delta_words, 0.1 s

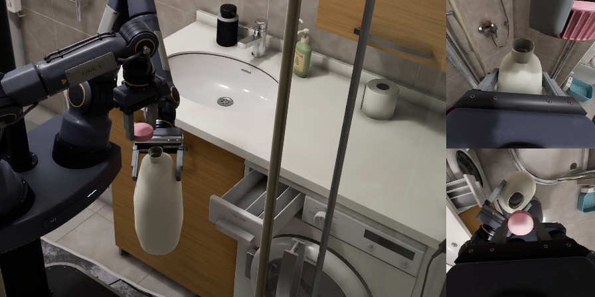R -143 882 1231, 0 100 -1, -70 -1 -71, 53. L -108 995 1209, 1 34 -94, -100 5 1, 90. Camera 1219, 3 60 80, 100 -5 0

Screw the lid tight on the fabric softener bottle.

R right 4 away 7 tipaway 1 close 10 L right 1 up 1 tipleft 1 close 9
